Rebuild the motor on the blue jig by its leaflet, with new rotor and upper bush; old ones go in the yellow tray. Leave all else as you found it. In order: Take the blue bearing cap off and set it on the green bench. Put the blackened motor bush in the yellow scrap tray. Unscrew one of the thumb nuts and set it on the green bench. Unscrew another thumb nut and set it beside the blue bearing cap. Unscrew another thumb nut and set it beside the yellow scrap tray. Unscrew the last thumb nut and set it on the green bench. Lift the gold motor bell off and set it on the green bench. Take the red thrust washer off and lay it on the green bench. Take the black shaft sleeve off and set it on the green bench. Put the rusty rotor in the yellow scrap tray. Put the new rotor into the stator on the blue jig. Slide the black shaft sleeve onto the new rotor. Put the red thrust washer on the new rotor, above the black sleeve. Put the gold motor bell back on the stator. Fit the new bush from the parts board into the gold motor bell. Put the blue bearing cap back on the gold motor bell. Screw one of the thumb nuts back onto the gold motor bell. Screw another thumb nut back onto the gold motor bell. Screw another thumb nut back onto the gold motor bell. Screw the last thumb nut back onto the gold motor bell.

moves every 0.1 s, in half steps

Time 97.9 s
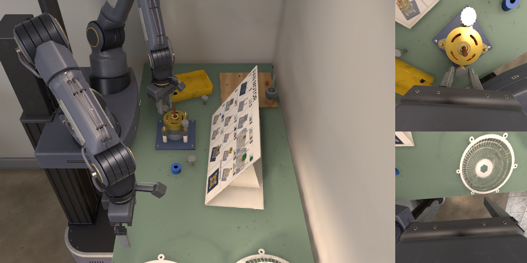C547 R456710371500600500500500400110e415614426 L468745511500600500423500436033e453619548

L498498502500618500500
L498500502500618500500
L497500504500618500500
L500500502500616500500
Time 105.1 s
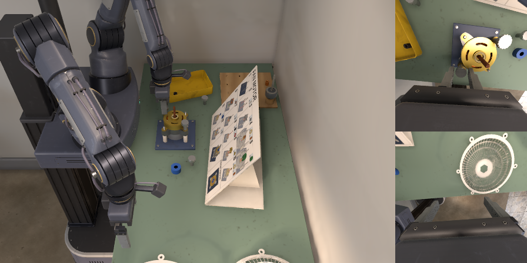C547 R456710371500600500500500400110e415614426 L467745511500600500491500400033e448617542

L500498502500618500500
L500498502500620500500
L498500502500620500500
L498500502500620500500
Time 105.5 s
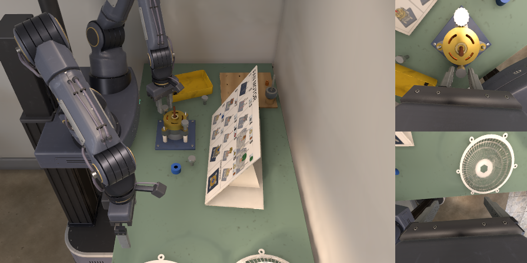C547 R456710371500600500500500400110e415614426 L468745511500600500417500445033e455619549

L497500504500618500500
L497500504500618500500
L497500504500620500500
L498498502500618500500
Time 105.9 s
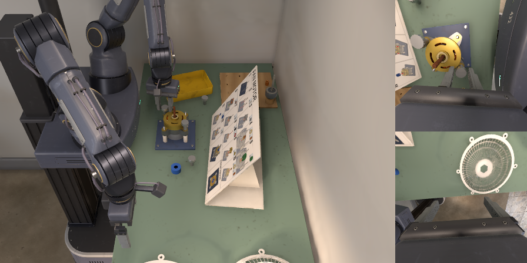C547 R456710371500600500500500400110e415614426 L468745511500600500405500531033e461623556

L498498502500618500500
L500500502500620500500
L500500502500618500500
L498500502500618500500
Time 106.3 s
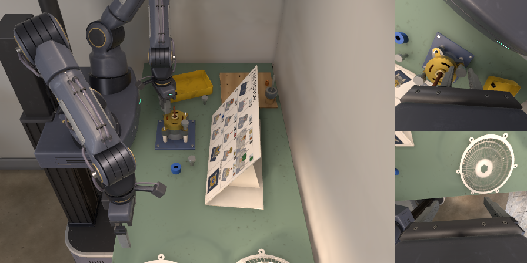C547 R456710371500600500500500400110e415614426 L468745511500600500465500594033e467628563

L498498502498618500500
L498498502498618500500
L498500502500620498500
L498500502500620498500e525532526
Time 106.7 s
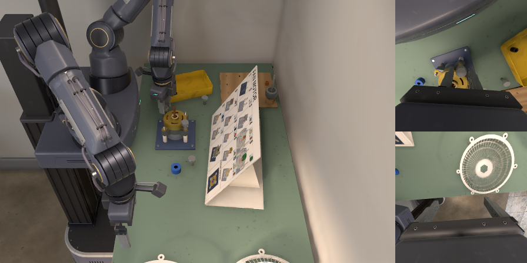C547 R456710371500600500500500400110e415614426 L468745511500600500550500587033e472633568

L498500502500614500467
L497500504500580500500
L498498502500546500500
L498498502500520500500
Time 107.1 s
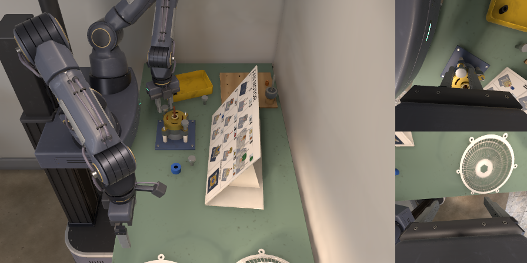C547 R456710371500600500500500400110e415614426 L468745511500600500591500541032e476638572

hold
hold
hold
hold
L498500502500464500500
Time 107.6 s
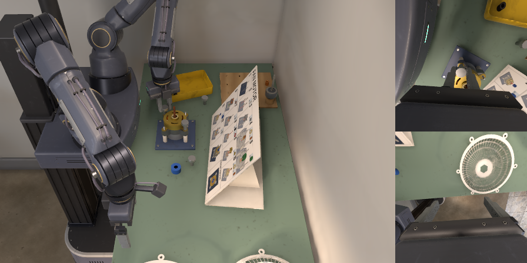C547 R456710371500600500500500400110e415614426 L468745511500600500591500541024e476638572

L498500502500426500500
L498500502500402500500
L498500502500388500500
L498500502500382500500
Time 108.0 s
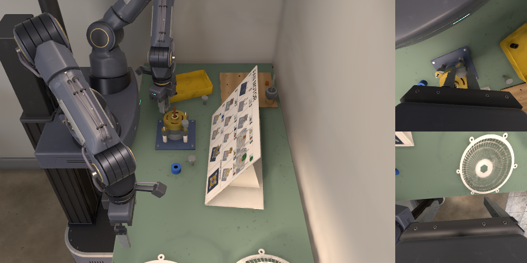C547 R456710371500600500500500400110e415614426 L468745511500600500538500593024e472633568

L498500502500382500500
L498500502498378500500
L498500502498380500500
L498500502500380500500
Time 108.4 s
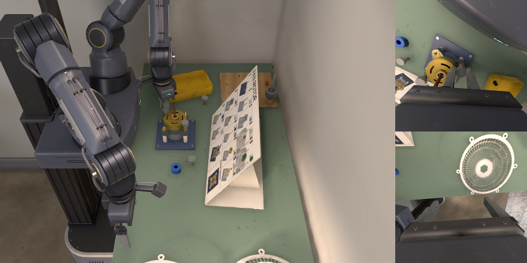C547 R456710371500600500500500400110e415614426 L468745511500600500451500587024e467628563

L498500502500382500500
L498500502500378500500
L498500502500378500500
L498500502500380500500
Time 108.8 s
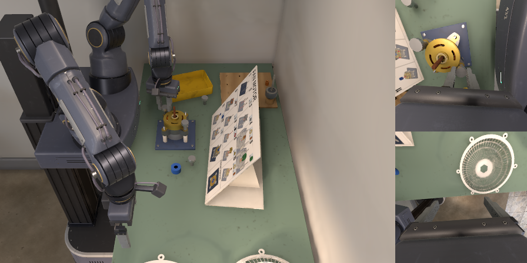C547 R456710371500600500500500400110e415614426 L468745511500600500401500515024e461623557

L498500502500380500500
L498500502500382500500
L498500500500380500500
L498500502500380500500
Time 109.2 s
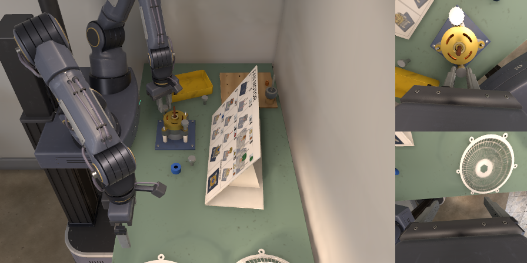C547 R456710371500600500500500400110e415614426 L467745511500600500426500433024e455620550

L498500502498380500500
L500500502500380500500
L500500502500382500500
L500500502500382500500
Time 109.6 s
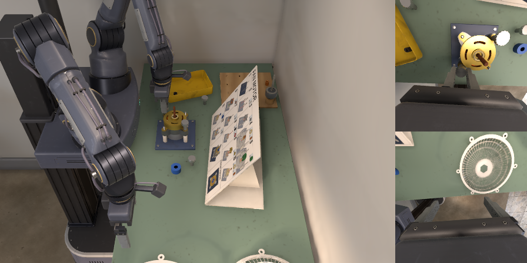C547 R456710371500600500500500400110e415614426 L467745511500600500507500400024e448617543

L500500502500380500500
L500500502500382500500
L500500502500378500500
L500500502500382500500e474498466
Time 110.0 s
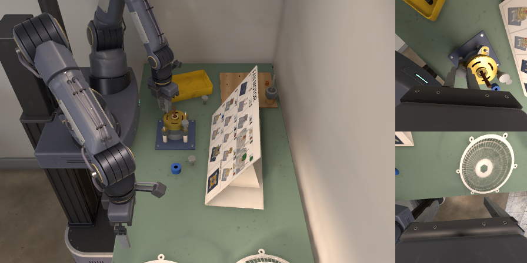C547 R456710371500600500500500400110e415614426 L468745511500600500582500443024e441616535

L500500502500382500500
L498500502500382500500
L498500502500382500500
L498500502500382500500
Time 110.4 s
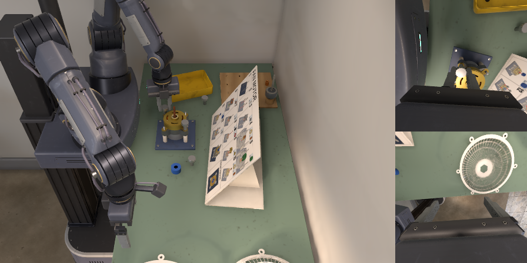C547 R456710371500600500500500400110e415614426 L468745511500600499596500529024e435617527

L498500502500386500510
L498500502500422500509
L498500502500456500500
L497500504500480500500
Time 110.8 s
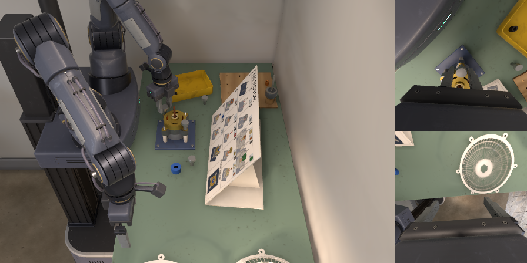C547 R456710371500600500500500400110e415614426 L468745511500600500569500572033e429618520

hold
L500500502
hold
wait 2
L498498502500536500500
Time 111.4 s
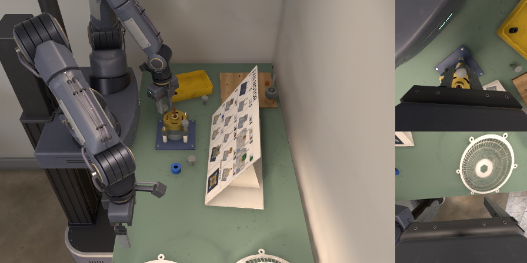C547 R456710371500600500500500400110e415614426 L468745511500600500569500573033e429618520

L498498502500572500500e525492530
L500500502500598500500
L499500504500614500500
L498500502500616500500
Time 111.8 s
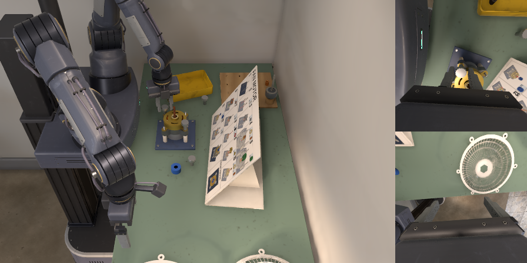C547 R456710371500600500500500400110e415614426 L468745511500600500599500513033e435617527

L498498502500618500500
L500498502500618500500
L500498502500618500500
L498500502500618500500
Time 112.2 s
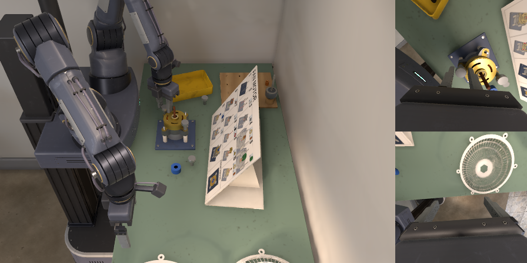C547 R456710371500600500500500400110e415614426 L468745511500600500573500431033e442616535

L498500502500620500500
L497500504500620500500
L497500504500616500500e534508542
L498498502500620500500
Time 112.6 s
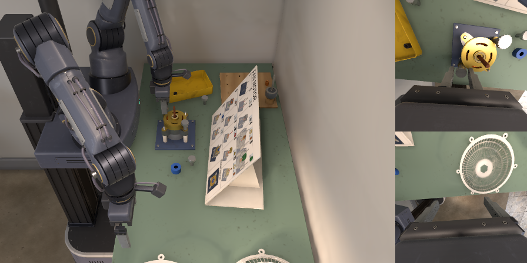C547 R456710371500600500500500400110e415614426 L467745511500600500491500400033e449617543

L500498502500618500500
L498498502500618500500
L498500502500616500500
L498500502500620500500
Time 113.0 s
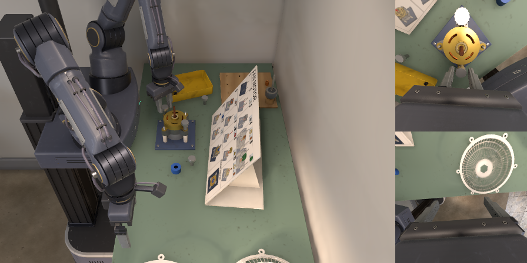C547 R456710371500600500500500400110e415614426 L468745511500600500417500444033e455620551

L498500502500622500500
L500500502500618500500
L498500502500618500500
L498498502500618500500
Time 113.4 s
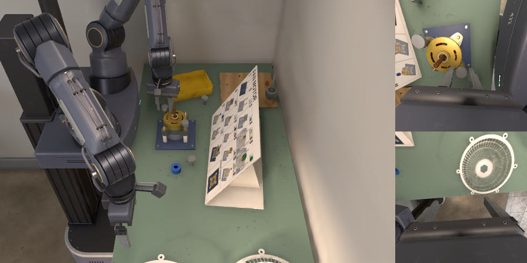C547 R456710371500600500500500400110e415614426 L468745511500600500405500530033e462624557

L497498504500620500500
L497500504500620500500
L498500502500620500500
L498500502498620500500
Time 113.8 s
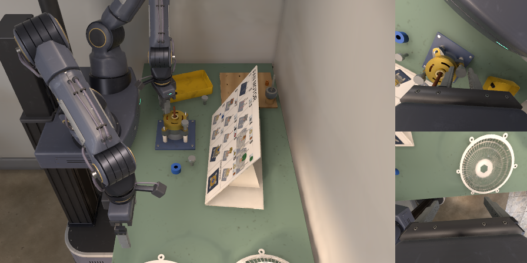C547 R456710371500600500500500400110e415614426 L468745511500600500464500593033e468628563

L498500502498620500500
L498500502500622500500
L498498502500622500500
L498498502500620500500
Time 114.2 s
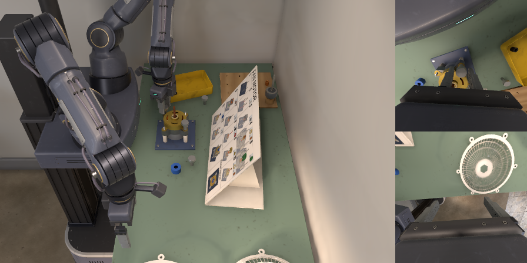C547 R456710371500600500500500400110e415614426 L468745511500600500551500586033e473634569

L498500502500612498467
L500500502498580500500
L498500502500546500500
L498498502500518500500
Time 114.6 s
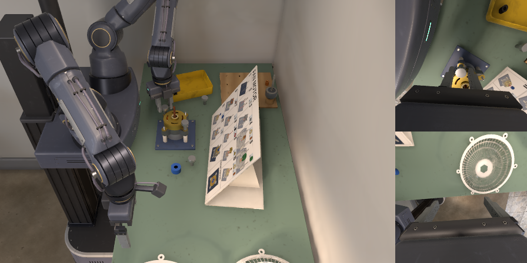C547 R456710371500600500500500400110e415614426 L468745511500600500591500541026e476638572

L498498502500504500500
hold
hold
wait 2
L498498502500466500500
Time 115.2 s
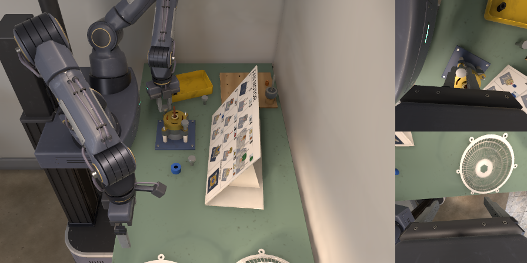C547 R456710371500600500500500400110e415614426 L468745511500600500592500539024e476638572

L498498502500428500500
L498498502500402500500
L498498502500388500500
L498498502500384500500
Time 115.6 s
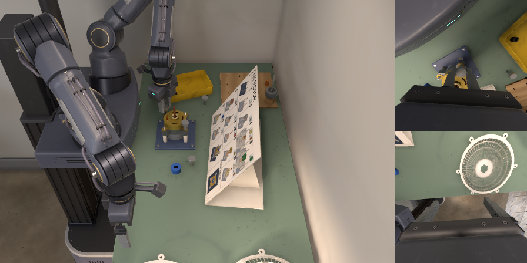C547 R456710371500600500500500400110e415614426 L468745511500600500547500588024e472633568

L498498502498382500500
L498498502498380500500
L498498502500382500500
L498496502500382500500
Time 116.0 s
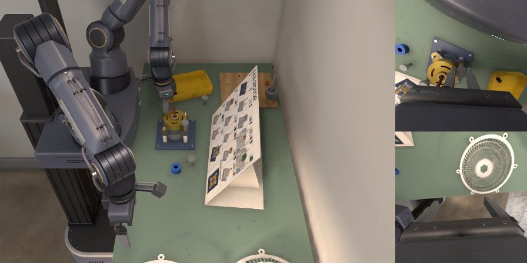C547 R456710371500600500500500400110e415614426 L468745511500600500461500592024e467628563

L498496502498380500500
L498496502500380500500
L498496502500382500500
L498496502498382500500
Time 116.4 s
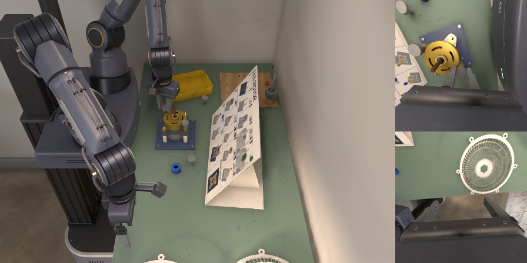C547 R456710371500600500500500400110e415614426 L468745511500600500404500527024e461623557

L498496502500380500500
L498496502500380500500
L498496502500382500500
L498496502500382500500
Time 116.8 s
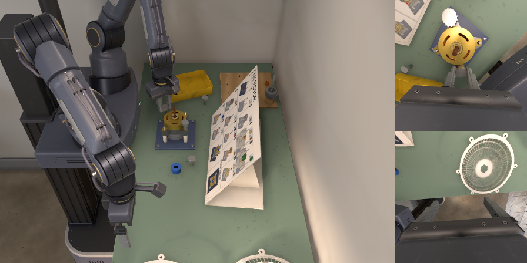C547 R456710371500600500500500400110e415614426 L468745511500600500419500442024e455620550

L498496502500380500500
L498494502500382500500e474490476
L498494502500382500500
L500494502500380500500
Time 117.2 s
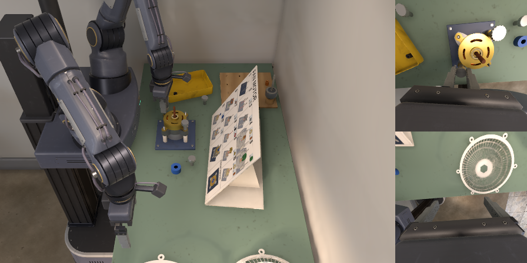C547 R456710371500600500500500400110e415614426 L468745511500600500494500400024e449617544

L498494502500380500500
L500494502500382500500
L498494502500380500500
L498494502500380500500
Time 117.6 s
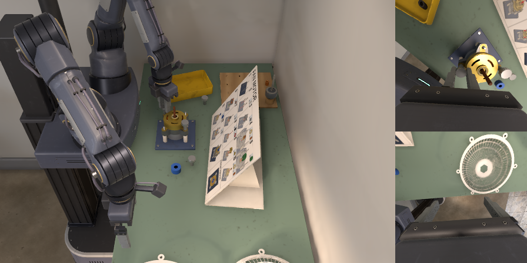C547 R456710371500600500500500400110e415614426 L468745511500600500576500435024e442616536

L498494502500382500500
L498494502500380500500
L497498504500382500500
L499498504500380500500
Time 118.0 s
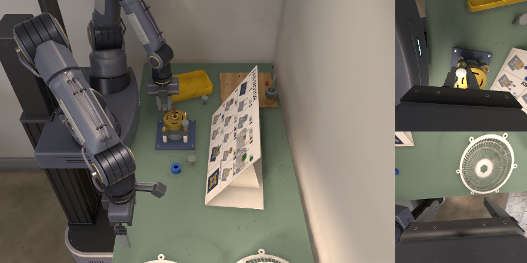C547 R456710371500600500500500400110e415614426 L468744511500600499599500517024e435616528

L499498504500386500500
L498500502500420500500
L498500502500454500500e487504485
L498498502500482500500
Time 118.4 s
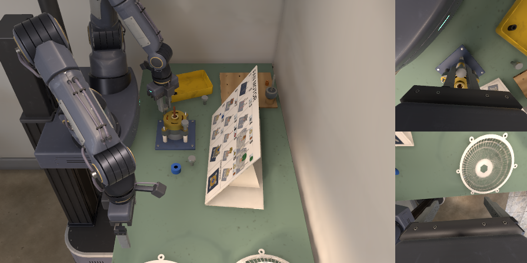C547 R456710371500600500500500400110e415614426 L468744511500600499570500571024e430618522

hold
hold
L500488502500504500500
L499474504500512500500
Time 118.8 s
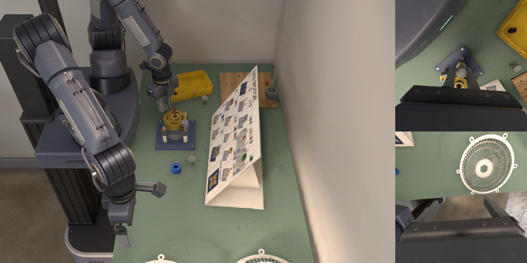C547 R456710371500600500500500400110e415614426 L468743511500600499569501572024e429617523

L499462506500530498500
L500460508500550498500
L504472519500574500500
L508486530502592500500
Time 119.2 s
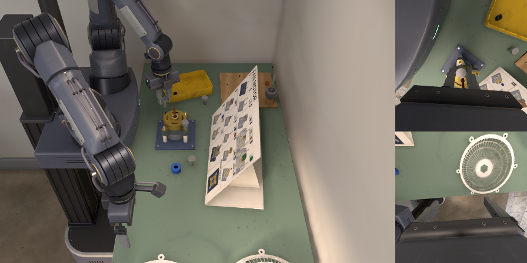C547 R456710371500600500500500400110e415614426 L468736513500600499591500542024e426613532

L511504535502602500500
L511518535500606500500
L511526535500608500500
L510528533500610500500
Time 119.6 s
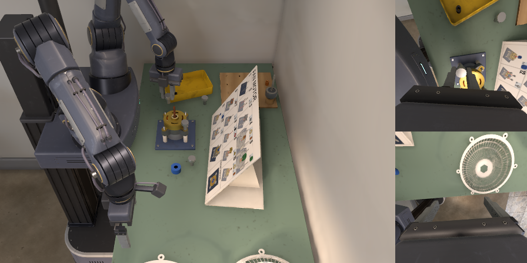C547 R456710371500600500500500400110e415614426 L471739520500600500594500466024e436613541

L510528533500608500500
L510526533500606500500
L510526533500606500500
L508528532500606500500
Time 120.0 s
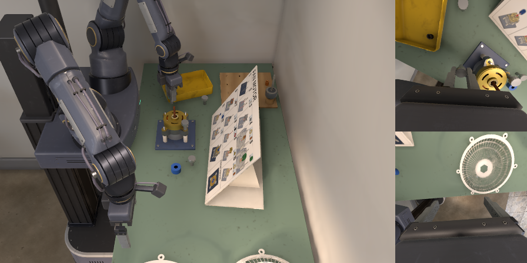C547 R456710371500600500500500400110e415614426 L473745526500600500540500408024e447616549

L508528532500606500500
L508528530500606500500
L506532528500608500500
L505534524500600500500
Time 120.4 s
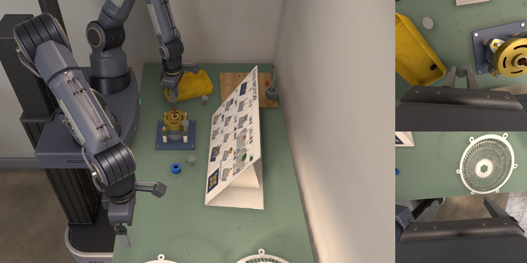C547 R456710371500600500500500400110e415614426 L475752533500600500462500407024e457620556

L504538519498590500500
L503538515500570498500
L502538511500548498500
L501536506500524500500
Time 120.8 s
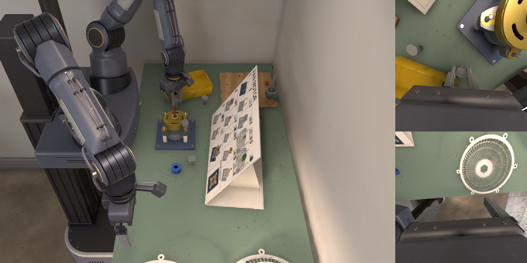C547 R456710371500600500500500400110e415614426 L476760536500600500420500440024e466626555

L499530506500510500500
L500518502
L498508502
hold
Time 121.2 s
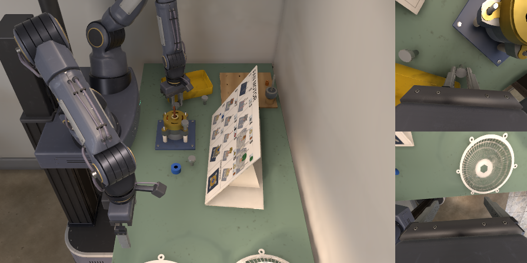C547 R456710371500600500500500400110e415614426 L477765536500600500417500444024e469630551

hold
L498500502500500500511
hold
hold
hold
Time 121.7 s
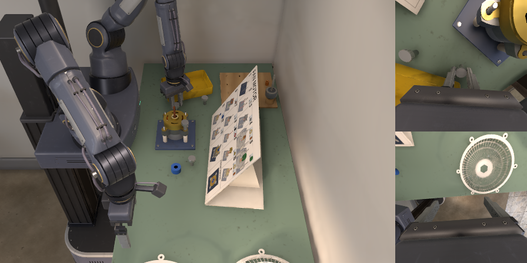C547 R456710371500600500500500400110e415614426 L477765536500600500417500444033e469630551

hold
hold
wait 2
L500484502500504500500
L500464502500512500500e480480555
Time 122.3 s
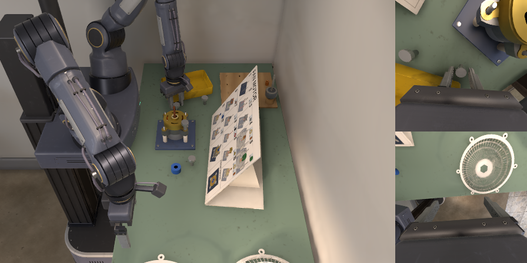C547 R456710371500600500500500400110e415614426 L477764536500600500416500445035e468629552

L505446497500534500500e470476577
L514438491500558500500
L531442478500584500500
L543454470500600500500
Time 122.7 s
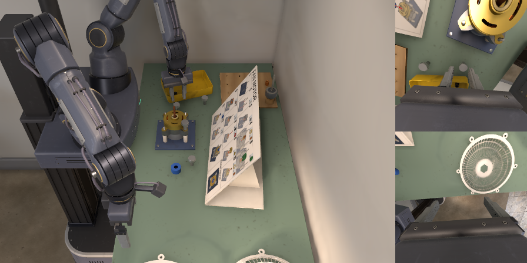C547 R456710371500600500500500400110e415614426 L480752533500600500402500482035e462625568

L550464463500610500500
L553474460500610500500
L552476458500612500500
L549476453500612500500
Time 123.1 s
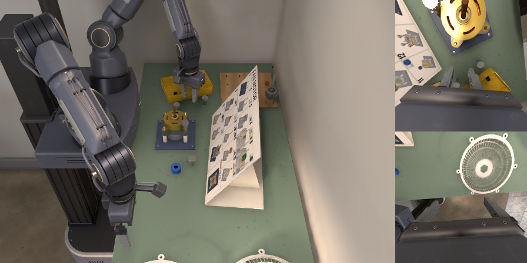C547 R456710371500600500500500400110e415614426 L492745525500600500420500561035e468630574

L536474446498612500500
L518472441498612500500
L499472436500612498500
L481474435500612498500
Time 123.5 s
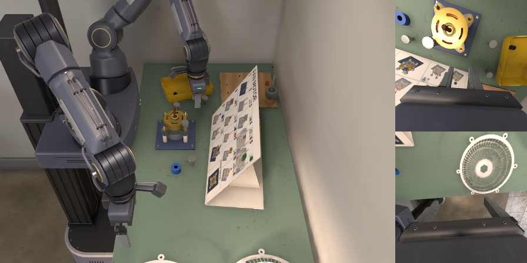C547 R456710371500600500500500400110e415614426 L497739512500600500492500600035e474636573

L471476435500614500500
L466478438500614500500
L465490442498606500500
L466504446498596500500
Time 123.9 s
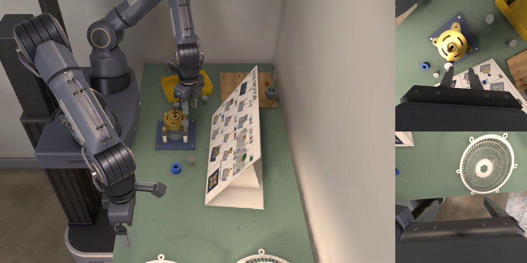C547 R456710371500600500500500400110e415614426 L490735498500600500569500572035e479641567

L476528460500576500500
L484548476500556500500
L492548490500530500500
L496532499
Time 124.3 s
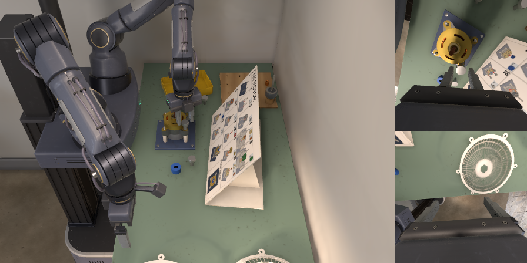C547 R456710371500600500500500400110e415614426 L487744492500600500593500537035e485648561

L498516502
L498504502498500500500
hold
hold
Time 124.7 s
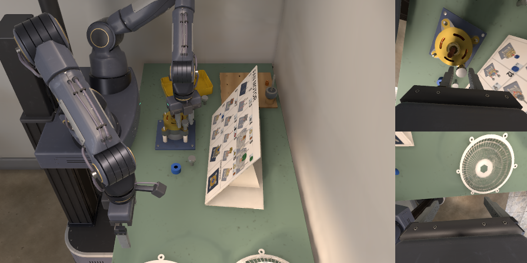C547 R456710371500600500500500400110e415614426 L487746491500600500593500536035e486649560

L499498504500500500465
hold
hold
hold
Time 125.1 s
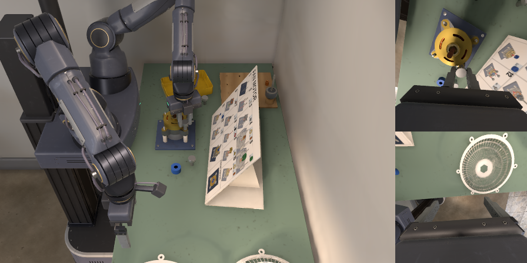C547 R456710371500600500500500400110e415614426 L487746492500600500593500536025e486649560

hold
hold
L498498502500464500500e498496498
L498498502500426500500
L498498502500402500500
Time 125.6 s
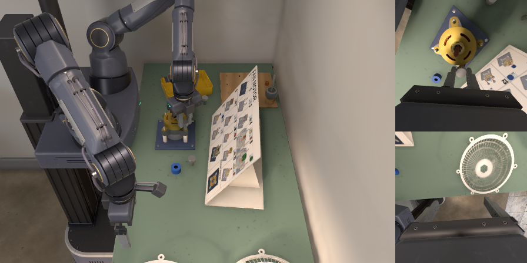C547 R456710371500600500500500400110e415614426 L487746492500600500580500560024e485648560

L498498502500390500500
L498498502500380500500
L498498502500378500500
L498498502500380500500
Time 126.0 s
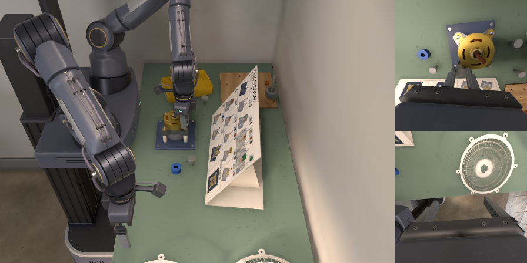C547 R456710371500600500500500400110e415614426 L487746492500600500508500600024e480641555

L498498502500380500500
L498498502500380500500
L498498502500380500500
L498498502500382500500
